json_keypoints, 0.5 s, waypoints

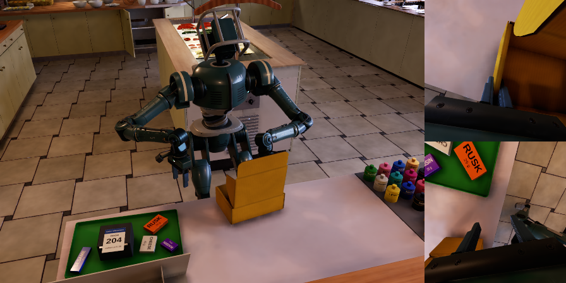R 401 -338 905, -1 -1 -100, -95 -30 1, 65. L 491 52 827, 42 1 -91, 1 -100 0, 9. Base. Camera 1583 -632 1790, -81 30 -50, 36 93 -2
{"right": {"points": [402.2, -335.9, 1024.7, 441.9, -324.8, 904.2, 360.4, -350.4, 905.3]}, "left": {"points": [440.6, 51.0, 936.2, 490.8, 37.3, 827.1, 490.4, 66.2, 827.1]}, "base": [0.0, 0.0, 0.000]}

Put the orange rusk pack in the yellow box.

{"right": {"points": [401.9, -335.7, 1025.0, 441.7, -324.6, 904.5, 360.2, -350.2, 905.5]}, "left": {"points": [440.2, 51.4, 936.5, 490.6, 41.8, 827.6, 490.4, 61.8, 827.5]}, "base": [-4.6, -84.2, 0.089]}
